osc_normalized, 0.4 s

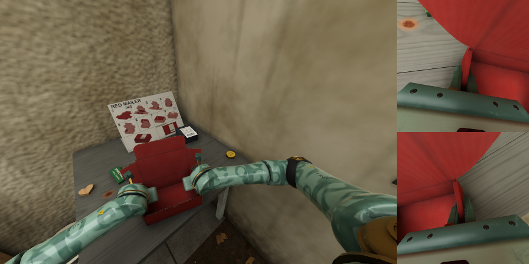R 508 -182 40, 58 -7 -81, -10 -99 1, 9. L 527 27 32, 56 -6 -83, -8 -100 1, 9. Base. Head -26 34. Camera 160 -39 557, 75 -36 -56, -43 -90 0

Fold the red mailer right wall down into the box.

[0.003, 0.006, -0.103, 0.007, -0.002, 0.013, 0.84, 0.000, 0.000, 0.000, 0.000, 0.000, 0.000, 1.00, 0.000, 0.000, 0.000, 0.000, 0.000]
